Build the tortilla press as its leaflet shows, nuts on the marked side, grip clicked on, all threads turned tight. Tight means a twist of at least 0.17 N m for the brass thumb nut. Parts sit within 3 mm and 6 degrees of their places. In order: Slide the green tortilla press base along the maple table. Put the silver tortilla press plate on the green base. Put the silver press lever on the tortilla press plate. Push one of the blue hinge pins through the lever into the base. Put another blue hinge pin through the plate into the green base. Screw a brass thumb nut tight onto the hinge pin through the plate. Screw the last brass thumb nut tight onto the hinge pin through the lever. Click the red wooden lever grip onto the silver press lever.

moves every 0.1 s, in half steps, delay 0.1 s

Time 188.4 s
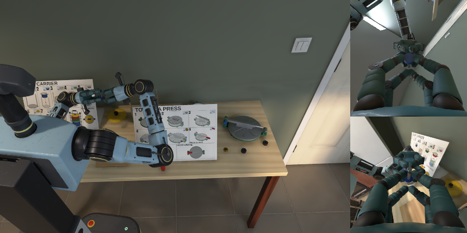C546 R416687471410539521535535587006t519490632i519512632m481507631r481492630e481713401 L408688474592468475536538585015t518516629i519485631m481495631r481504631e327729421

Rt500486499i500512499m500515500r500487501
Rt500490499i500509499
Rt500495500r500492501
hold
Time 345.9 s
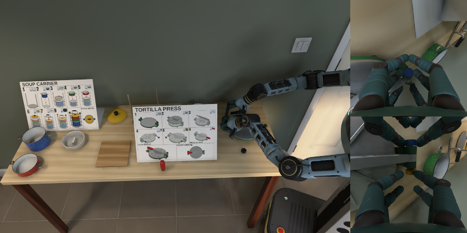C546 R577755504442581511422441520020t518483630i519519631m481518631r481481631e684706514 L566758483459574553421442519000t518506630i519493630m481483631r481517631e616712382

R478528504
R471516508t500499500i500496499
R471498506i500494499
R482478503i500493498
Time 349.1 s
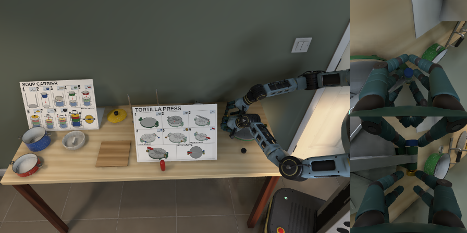C546 R575756505441580511422441520024t518483631i519522632m481518631r481481631e683706513 L566758483459574553421442519000t518506630i519493630m481483631r481517631e616712382

R471500506i500495499
R484480502i500494498
R499466498i500497499
R509462495i500499500
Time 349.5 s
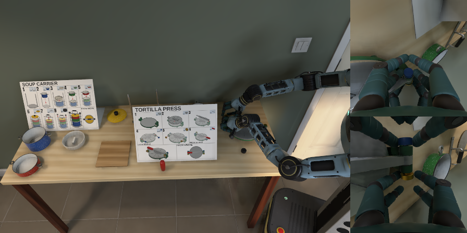C546 R571757506442581511422441520023t518479632i519518631m481518631r481481631e679706511 L566758483459574553421442519000t518506630i519493630m481483631r481517631e616712382

R515464494
R526484490t500506498
R537506490t500507498
R527524492t500506498
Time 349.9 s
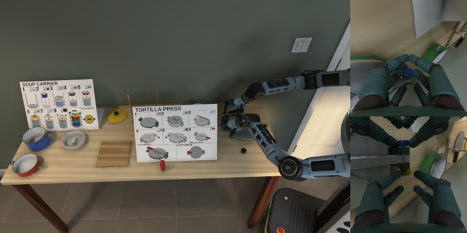C546 R574753505442581511422441520022t518480631i519518631m481518631r481481631e681705513 L566758483459574553421442519000t518506630i519493630m481483631r481517631e616712382

R508528498t500501500
R488528501
R478528504t500498501i500499500
R471516506
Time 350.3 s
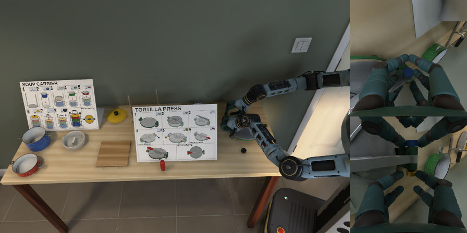C546 R575756504441580511422441520024t518483631i519522632m481518631r481481631e683707513 L566758483459574553421442519000t518506630i519493630m481483631r481517631e616712382

R471498506i500494499
R484478502
R499466498
R512462497i500500499e504486515
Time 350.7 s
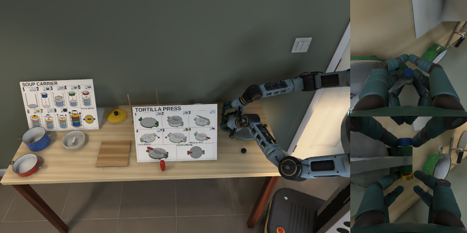C546 R571757505442581511422441520023t518479632i519518631m481518631r481481631e679706511 L566758483459574553421442519000t518506630i519493630m481483631r481517631e616712382

R515466496t500504499i500501500
R526484490t500507498i500501500
R537508490t500508498
R526524490t500507498
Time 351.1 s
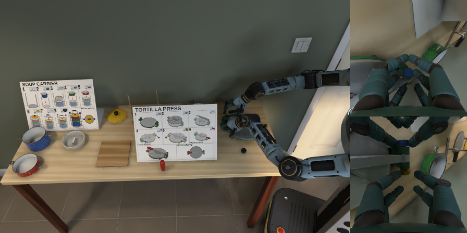C546 R574752505442581511422441520022t518480631i519518631m481518631r481481631e681705514 L566758483459574553421442519000t518506630i519493630m481483631r481517631e616712382

R508528498t500501500
R488528501t500498500
R480528504t500497501
R473516506i500497500
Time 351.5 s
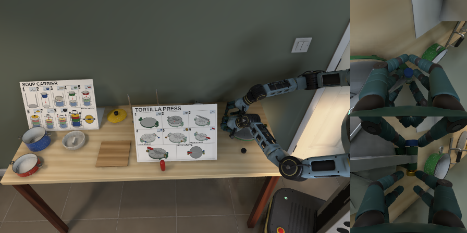C546 R575756505441580511422441520023t518483631i519522631m481518631r481481631e683706514 L566758483459574553421442519000t518506630i519493630m481483631r481517631e616712382

R471500506
R482480503i500493499
R498466499i500496499
R511462495i500499499
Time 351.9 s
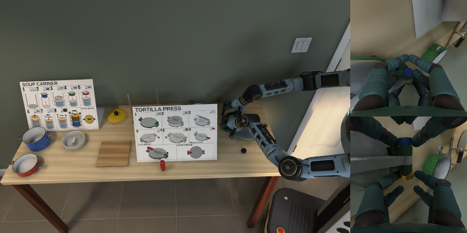C546 R571757506442581511422441520023t518479632i519518631m481518631r481481631e679706511 L566758483459574553421442519000t518506630i519493630m481483631r481517631e616712382

R517464493t500504499i500501500
R528484490t500507498
R537508490t500508497
R527524492t500506498
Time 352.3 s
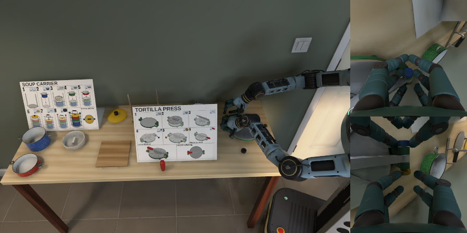C546 R574752505442581511422441520022t518481631i519518631m481518631r481481631e681705513 L566758483459574553421442519000t518506630i519493630m481483631r481517631e616712382

R506528498t500501500
R488528501t500498501
R478528504
R471516506i500497500
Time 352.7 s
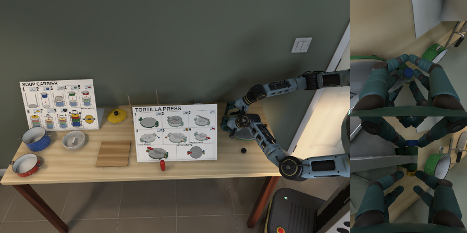C546 R575756504441580511422441520024t518483631i519522631m481518631r481481631e683707513 L566758483459574553421442519000t518506630i519493630m481483631r481517631e616712382

R471498506i500494499
R484478502i500493499
R499466498i500497499
R512462497
